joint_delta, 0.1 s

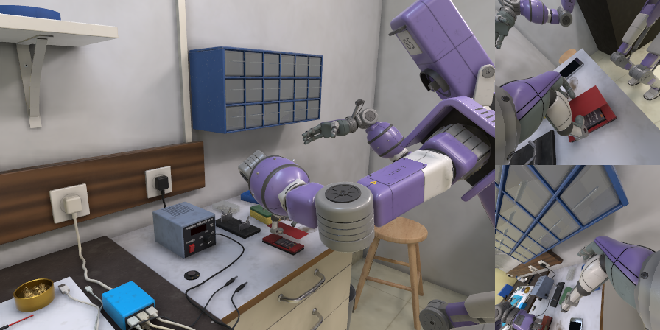R joints 78 27 -10 103 -103 72 -120, 592 -75 985, -10 95 -29, 99 7 -11, 96, tips 15 -12 123, 21 106 124, 4 106 125, -13 107 122. L joints 72 72 -35 101 -69 81 110, 442 302 782, 0 0 -100, 0 100 0, 27, tips 16 -19 107, 17 -76 108, 6 -45 63, -10 -43 56. Torso joints 267. Camera -75 975 1180, 68 -69 -24, -71 -70 -1

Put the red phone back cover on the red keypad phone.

L495507503477507510473485t500495499i501505499r500500500
